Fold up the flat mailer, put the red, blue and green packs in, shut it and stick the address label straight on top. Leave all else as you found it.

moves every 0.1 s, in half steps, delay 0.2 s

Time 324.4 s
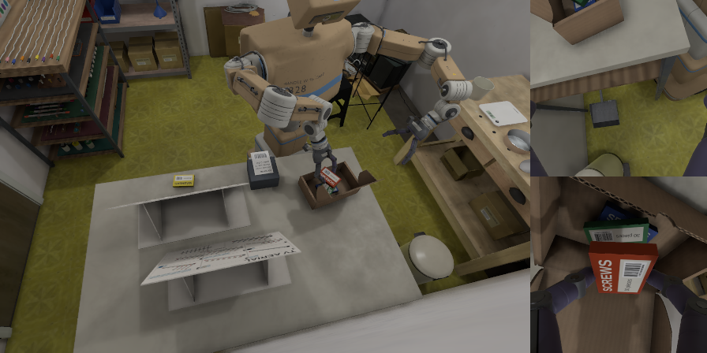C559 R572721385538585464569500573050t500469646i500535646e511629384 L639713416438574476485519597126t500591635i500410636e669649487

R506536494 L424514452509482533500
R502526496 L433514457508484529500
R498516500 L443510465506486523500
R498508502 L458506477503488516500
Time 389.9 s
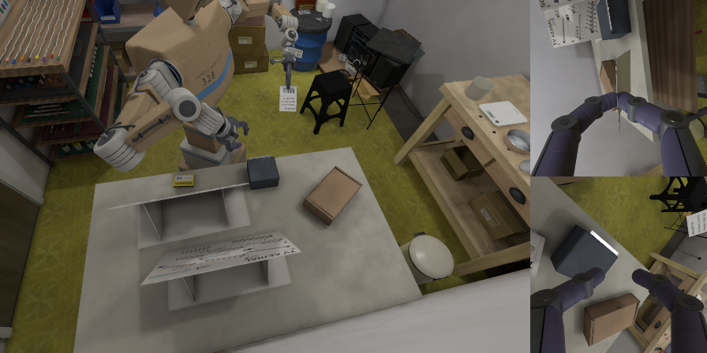C559 R485680399537583541548445568028t500478646i500522646e410637352 L532695489500541409505591541000t500505645i500494646e512664605

hold
L498498500
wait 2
B501501499
B505503495
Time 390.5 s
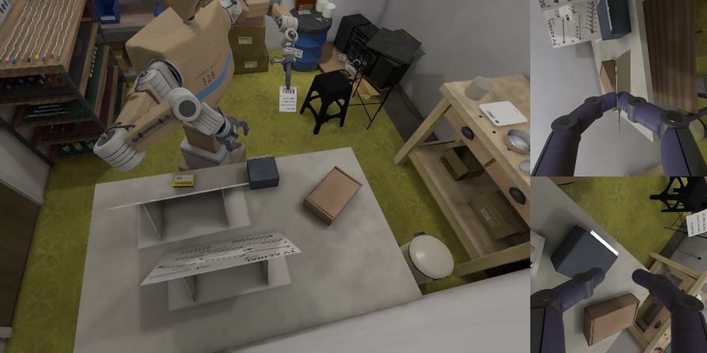C559 R485680399537583541548445568028t500478646i500522646e410637352 L532695488500541409504591541000t500505645i500494646e512664605

B511506490
B517509485
B523512481
B528515476
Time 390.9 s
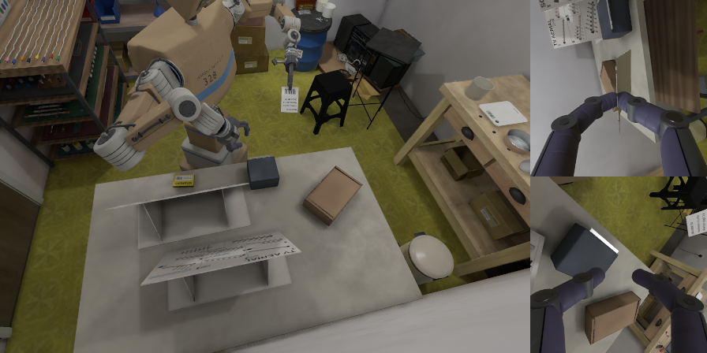C559 R486680398538583541549444567028t500478646i500522646e410637352 L535695487498541409505591541000t500505645i500494646e517664604

B533518472
B537520468
B541522464
B544523462
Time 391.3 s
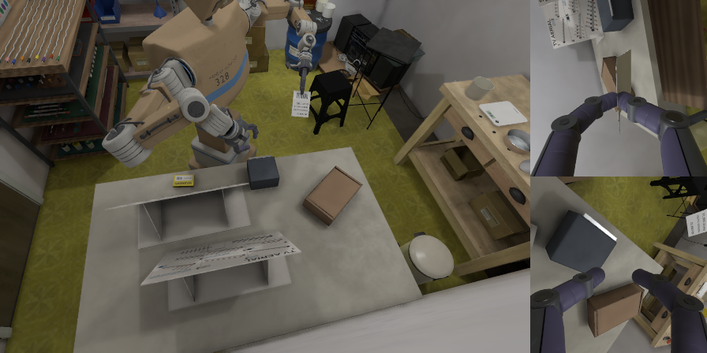C559 R495680395542583537555444562028t500478646i500522646e415637357 L552695479489541409509591540000t500505645i500494646e546664597

Lt500482490i500530481 B547524460
B547525460
B548526459
B548525459
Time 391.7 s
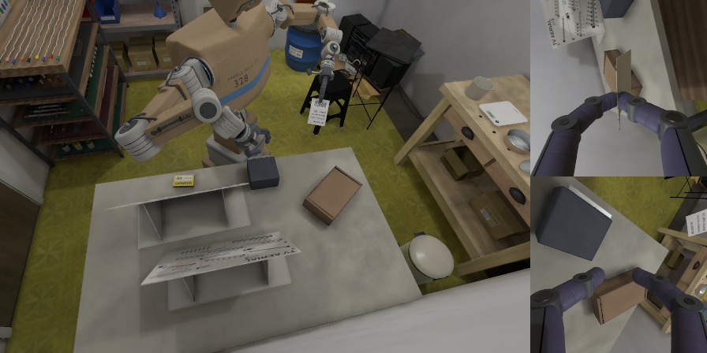C559 R504680391546583532561445556028t500478646i500522646e420637360 L570695468480541411513591539000t500505645i500494646e571664588

B547524459
B546524460
B543523463
B541522464
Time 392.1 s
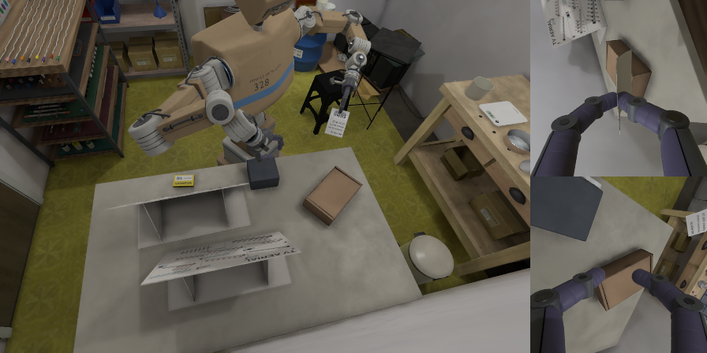C559 R515680384549583526568445548028t500478646i500522646e427637364 L590695453469541414518591537000t500505645i500494646e606664571

B538519468
B533517472
B528516475
B523513480
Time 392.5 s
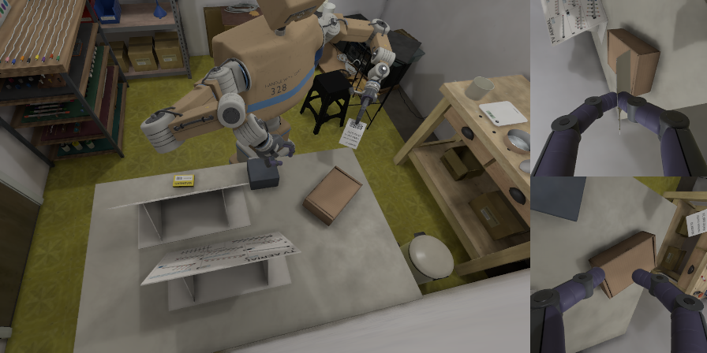C559 R523680378552583521573445541028t500478646i500522646e434637367 L604695438460541418522591535000t500505645i500494646e634664554

B518509485
B512506490
B506503495
hold
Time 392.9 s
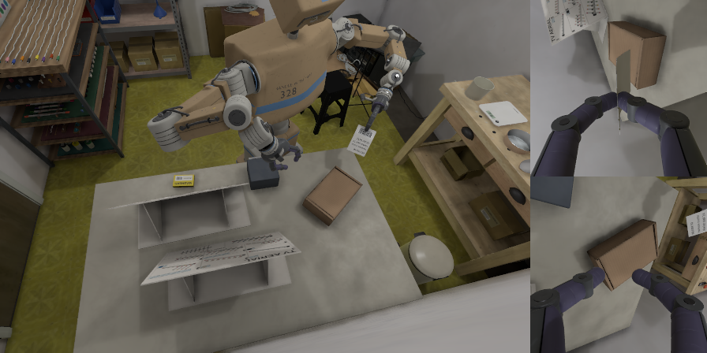C559 R527680374553583518575445536028t500478646i500522646e438637369 L612695429455541420524591533000t500505645i500494646e651664541

hold
hold
hold
R506502496504504502500t500499500i500501500 L495498490
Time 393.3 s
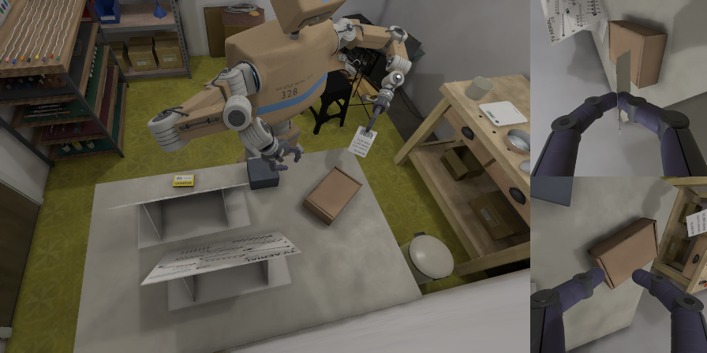C559 R527680374553583518575444536028t500478646i500522646e438637369 L612695429455541420524591533000t500505645i500494646e651664540

R510506495508508505500 L484498477502502498500
R517514487511516509500 L471498456506506496500
R526522480517524511500 L461498435508508495500
R532528474523528514500 L452498418511508493500
